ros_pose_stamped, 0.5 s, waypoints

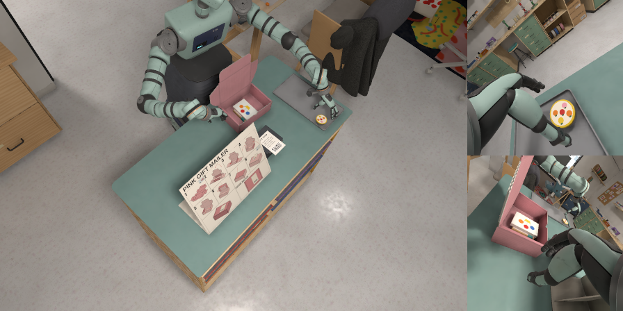R 535 -238 961, -8 9 -99, 29 96 7, 43, tips 13 12 105, 17 67 105, 3 68 105. L 777 253 893, 5 -12 -99, -94 -35 -1, 81, tips 13 13 102, 18 -90 104, 3 -92 104. Base. Camera 1219 -732 2239, -34 31 -89, 60 80 5
right_pose: {position: {x: 0.5354, y: -0.2379, z: 0.9609}, orientation: {x: -0.144, y: -0.988, z: -0.040, w: 0.046}}
right_gripper: {position: 0.0433}
right_thumb: {thumb_x: 0.0131, thumb_y: 0.0116, thumb_z: 0.1047}
right_index: {index_x: 0.0175, index_y: 0.0674, index_z: 0.1053}
right_middle: {middle_x: 0.0034, middle_y: 0.0677, middle_z: 0.1052}
left_pose: {position: {x: 0.7766, y: 0.2534, z: 0.8929}, orientation: {x: 0.818, y: -0.571, z: 0.057, w: 0.036}}
left_gripper: {position: 0.0806}
left_thumb: {thumb_x: 0.0127, thumb_y: 0.0127, thumb_z: 0.1019}
left_index: {index_x: 0.0175, index_y: -0.0898, index_z: 0.1039}
left_middle: {middle_x: 0.0031, middle_y: -0.0921, middle_z: 0.1041}
base: {forward: 0.0000, left: 0.0000, turn_left: 0.000}

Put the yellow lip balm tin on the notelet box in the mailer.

right_pose: {position: {x: 0.5356, y: -0.2381, z: 0.9607}, orientation: {x: -0.144, y: -0.988, z: -0.040, w: 0.046}}
right_gripper: {position: 0.0442}
right_thumb: {thumb_x: 0.0132, thumb_y: 0.0115, thumb_z: 0.1047}
right_index: {index_x: 0.0175, index_y: 0.0680, index_z: 0.1054}
right_middle: {middle_x: 0.0032, middle_y: 0.0676, middle_z: 0.1052}
left_pose: {position: {x: 0.7741, y: 0.2528, z: 0.8460}, orientation: {x: 0.818, y: -0.571, z: 0.057, w: 0.036}}
left_gripper: {position: 0.0696}
left_thumb: {thumb_x: 0.0127, thumb_y: 0.0008, thumb_z: 0.1043}
left_index: {index_x: 0.0173, index_y: -0.0848, index_z: 0.1053}
left_middle: {middle_x: 0.0031, middle_y: -0.0809, middle_z: 0.1052}
